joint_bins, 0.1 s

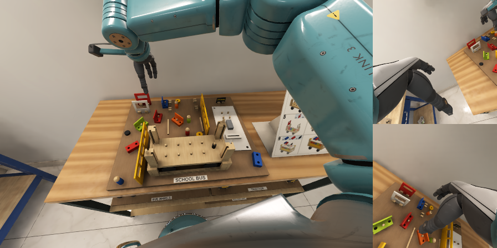R joints 124 2 -111 73 83 -78 92, 596 -7 226, 1 0 -100, 94 -35 1, 87, tips 15 -4 125, 24 98 125, 6 98 125. L joints 150 76 -93 113 97 -98 37, 403 367 392, 0 0 -100, -100 0 0, 96, tips 15 12 123, 21 -106 124, 4 -106 125. Torso joints 283. Base. Head -16 50. Camera 151 -22 483, 62 -18 -77, -28 -96 0

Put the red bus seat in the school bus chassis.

121 128 124 131 121 132 135 225 127 127 128 128 130 128 128 128 128 128 128 128 128 128 128 128 255 128 128 128 128 128 128 128 128 128 128 128 128 128 128 128
